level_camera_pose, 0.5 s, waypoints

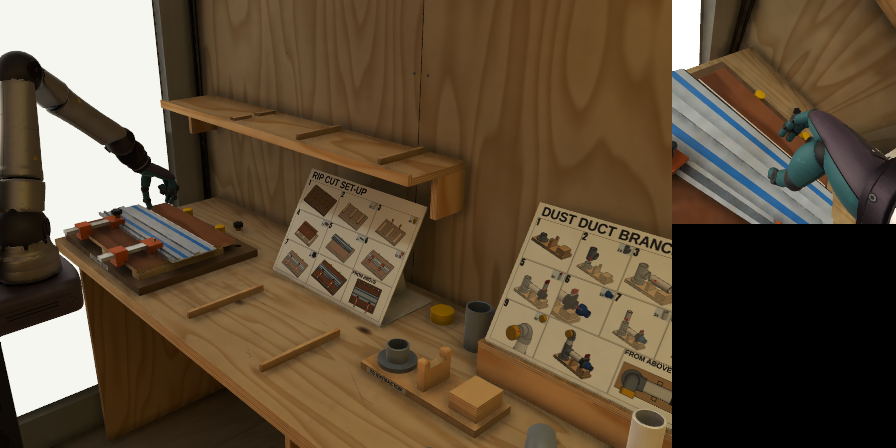R -521 668 1851, -1 100 -1, 66 1 75, 52, tips 15 13 124, 24 80 125, 6 80 125, -10 40 66, -21 39 59. Base. Camera 811, 0 37 93, 100 1 0
R370667713499600499566501575052t500500500i500500500m500500500r500500500l500500500 B500500500

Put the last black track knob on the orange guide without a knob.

R401671714500600499552500585052
